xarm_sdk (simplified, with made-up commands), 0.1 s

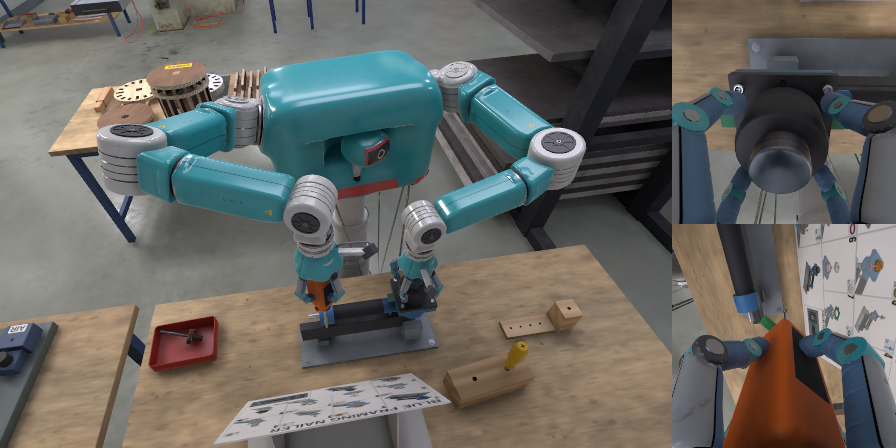R 443 -167 385, 0 -1 -100, 52 -86 1, 35, tips 0 -24 122, 24 0 122, 0 25 122, -24 0 122. L 388 57 227, 0 3 -100, 64 -77 -2, 78, tips 0 45 123, 46 0 123, 0 -46 123, -45 0 123. Base. Camera 822 -202 962, -67 13 -73, 23 97 -5
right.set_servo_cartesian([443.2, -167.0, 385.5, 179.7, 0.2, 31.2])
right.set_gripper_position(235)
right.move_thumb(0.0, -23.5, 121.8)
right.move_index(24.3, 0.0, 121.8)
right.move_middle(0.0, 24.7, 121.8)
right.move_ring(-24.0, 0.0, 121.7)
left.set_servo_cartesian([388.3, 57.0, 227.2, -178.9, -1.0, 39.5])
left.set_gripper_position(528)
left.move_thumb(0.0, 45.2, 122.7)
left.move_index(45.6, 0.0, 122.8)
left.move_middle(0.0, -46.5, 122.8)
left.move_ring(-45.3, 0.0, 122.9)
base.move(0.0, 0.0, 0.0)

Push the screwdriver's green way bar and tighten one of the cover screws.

right.set_servo_cartesian([443.0, -166.8, 386.6, 179.7, 0.2, 31.2])
right.set_gripper_position(134)
right.move_thumb(0.0, 8.4, 100.8)
right.move_index(-18.7, -4.0, 87.8)
right.move_middle(1.0, -16.3, 89.8)
right.move_ring(18.0, -4.0, 88.7)
left.set_servo_cartesian([388.2, 57.1, 227.4, -178.9, -1.1, 39.5])
left.move_thumb(0.0, 45.5, 122.8)
left.move_index(46.2, 0.0, 122.8)
left.move_middle(0.0, -46.1, 122.8)
left.move_ring(-46.3, 0.0, 122.9)
